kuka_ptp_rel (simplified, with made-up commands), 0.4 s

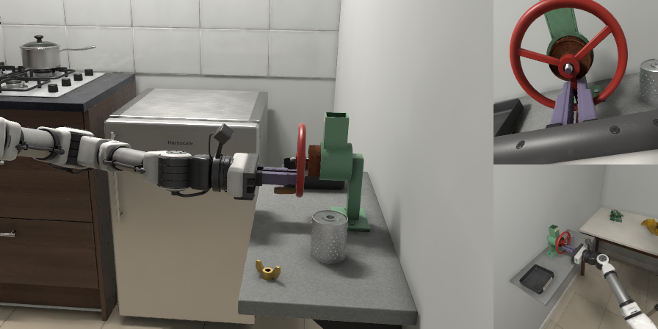R joints -83 70 95 126 11 -42 102, 825 113 82, 100 -1 -1, -1 -100 0, 7. Torso joints 596. Base. Camera 811 -800 421, -8 94 -33, 100 9 1

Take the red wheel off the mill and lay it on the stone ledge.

PTP_REL {A1 -4.13, A2 -0.01, A3 1.80, A4 4.66, A5 0.44, A6 -0.80, A7 0.19}
GRIP(0.0)
